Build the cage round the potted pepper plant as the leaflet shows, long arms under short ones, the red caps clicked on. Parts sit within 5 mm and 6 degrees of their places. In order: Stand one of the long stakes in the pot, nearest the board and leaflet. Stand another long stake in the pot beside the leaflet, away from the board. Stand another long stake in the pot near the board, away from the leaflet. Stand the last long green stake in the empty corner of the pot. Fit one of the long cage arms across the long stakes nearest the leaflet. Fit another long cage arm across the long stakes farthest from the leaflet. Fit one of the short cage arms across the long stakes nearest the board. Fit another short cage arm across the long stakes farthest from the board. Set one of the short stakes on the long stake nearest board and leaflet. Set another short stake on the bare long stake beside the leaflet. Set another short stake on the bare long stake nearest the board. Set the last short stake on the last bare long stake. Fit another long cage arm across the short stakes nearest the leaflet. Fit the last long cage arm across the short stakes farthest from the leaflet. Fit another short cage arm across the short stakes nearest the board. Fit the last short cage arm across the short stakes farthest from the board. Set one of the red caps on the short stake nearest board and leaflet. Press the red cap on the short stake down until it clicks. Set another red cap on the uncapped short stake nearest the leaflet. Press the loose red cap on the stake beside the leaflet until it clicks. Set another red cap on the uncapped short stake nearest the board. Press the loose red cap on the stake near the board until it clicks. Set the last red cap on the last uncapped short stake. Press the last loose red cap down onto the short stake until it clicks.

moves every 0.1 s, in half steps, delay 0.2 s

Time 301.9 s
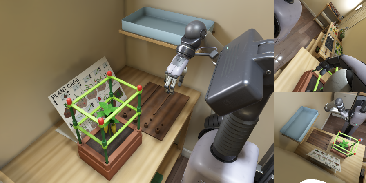C541 R535618392500600500433500426045t513511604i520568605m505568605r492534556e599624430

hold
hold
hold
hold
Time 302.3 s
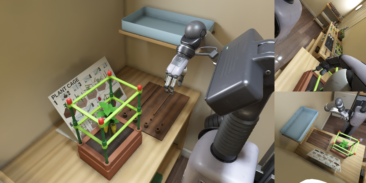C541 R535618392500600500433500426045t513511604i520568605m505568605r492534556e599624430

done
